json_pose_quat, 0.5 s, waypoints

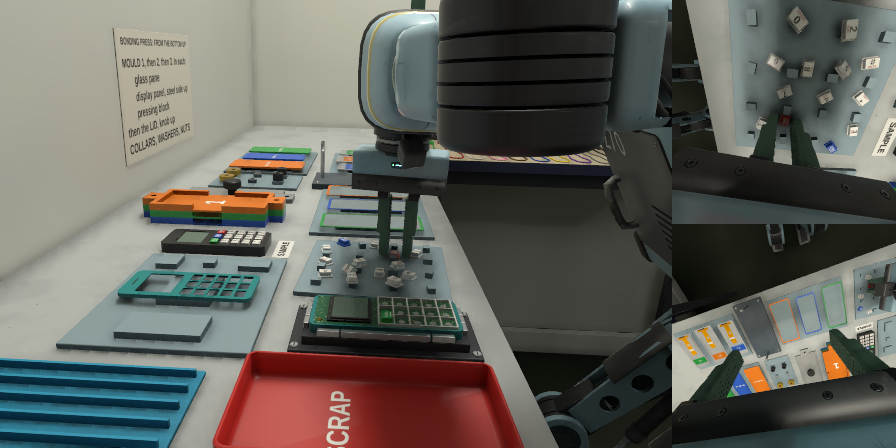R 409 -139 321, 0 0 -100, 0 100 0, 110. L 415 148 22, 1 0 -100, 100 -8 1, 18. Base. Camera 399 785 250, 14 -94 -31, -99 -15 2
{"right": {"position": [0.409, -0.139, 0.321], "rotation": [0.000, 0.000, -1.000, 0.000], "gripper": 0.110}, "left": {"position": [0.415, 0.148, 0.022], "rotation": [0.002, 0.735, 0.678, 0.002], "gripper": 0.018}, "base": [0.000, 0.000, 0.000]}

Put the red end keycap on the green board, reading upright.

{"left": {"position": [0.415, 0.148, 0.025], "rotation": [0.000, 0.735, 0.678, 0.002], "gripper": 0.008}}
